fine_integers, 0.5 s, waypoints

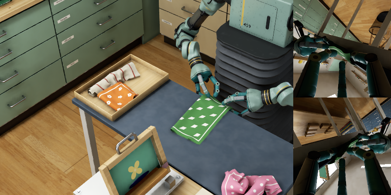R 360 -36 2, 46 80 -38, -27 53 80, 28, tips 0 -22 146, 19 11 146, -19 11 147. L 359 53 2, 47 -80 -38, 27 54 -80, 30, tips 0 23 146, 20 -11 146, -20 -11 146. Base. Camera 1591 826 1324, -53 -53 -66, -68 73 -5
35981,-3631,162,0,22288,13014,2808,0,-2178,14642,1925,1109,14645,-1917,1104,14654,35883,5339,167,-46,22248,-12896,3012,0,2328,14633,1987,-1141,14642,-1997,-1141,14642,0,0,0

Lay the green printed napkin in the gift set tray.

36072,-4132,145,-43,22210,13012,1460,0,-1519,14547,1290,680,14454,-1158,652,14473,36060,5774,48,-2,22239,-12991,1769,0,1641,14636,1364,-813,14651,-1351,-739,14652,-4,13,3
